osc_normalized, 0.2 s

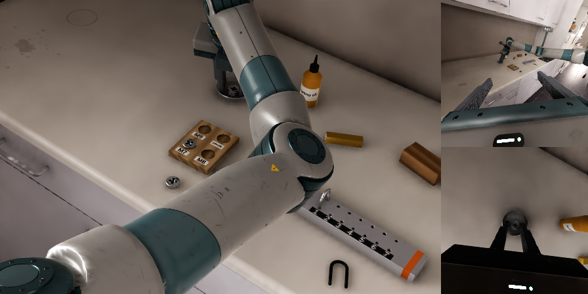R 763 -566 928, 33 -15 -93, -43 -91 0, 32. L 627 99 1196, -3 -96 -27, -96 -5 28, 128. Camera -245 -336 1727, 71 -15 -68, -15 -99 6

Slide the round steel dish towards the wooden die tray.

[-0.007, 0.007, 0.086, 0.000, 0.000, 0.000, 0.39, 0.000, 0.000, 0.000, 0.000, 0.000, 0.000, -1.00]
